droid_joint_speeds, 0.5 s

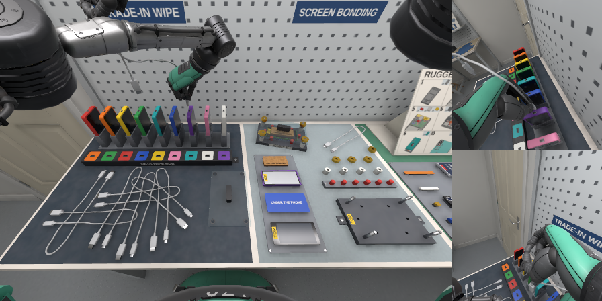R joints 120 4 -94 66 129 -39 24, 494 246 425, -23 58 -78, 73 63 25, 0, tips 17 40 107, 19 53 108, 6 45 65, -10 42 57, -22 41 52. L joints 111 9 -113 62 79 -104 147, 613 131 204, 27 6 -96, 10 -99 -4, 0, tips 15 -40 125, 17 -52 126, 6 -45 64, -11 -43 57, -22 -42 51. Torso joints 286. Base. Head 0 43. Camera 118 0 489, 67 0 -74, 0 -100 0

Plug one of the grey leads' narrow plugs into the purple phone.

[0.00, 0.00, 0.00, 0.00, 0.00, 0.00, 0.00, 1.00, 0.000, 0.000, 0.000, 0.000, 0.000, 0.000, 0.000, 0.000, 0.000, 0.000, 0.000, 0.000, 0.000, 0.000, 0.000, 0.02, 0.04, 0.01, 0.09, 0.01, -0.02, 0.05, 1.00, 0.000, 0.000, 0.000, 0.000, 0.000, 0.000, 0.000, 0.000, 0.000, 0.000, 0.000, 0.000, 0.000, 0.000, 0.000, 0.000, 0.000, 0.000, 0.000, 0.00, 0.00]
